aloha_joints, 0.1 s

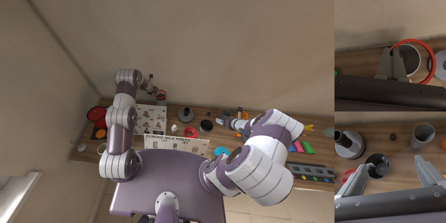R joints 40 -4 87 71 -86 -30 -137, 434 -358 254, 63 11 -77, 18 -98 0, 94. L joints 4 62 -1 83 79 13 83, 663 177 245, 54 -18 -82, -31 -95 1, 5. Torso joints 888. Base. Camera 13 6 951, 54 6 -84, 10 -99 0
[0.061, 1.085, -0.013, 1.455, 1.380, 0.223, 1.452, 0.05, 0.697, -0.063, 1.513, 1.239, -1.505, -0.515, -2.393, 1.00, 0.888, 0.000, 0.000, 0.000]

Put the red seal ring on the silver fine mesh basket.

[0.050, 1.163, -0.024, 1.382, 1.378, 0.207, 1.473, 0.00, 0.698, -0.063, 1.513, 1.239, -1.505, -0.516, -2.393, 1.00, 0.888, 0.000, 0.000, 0.000]
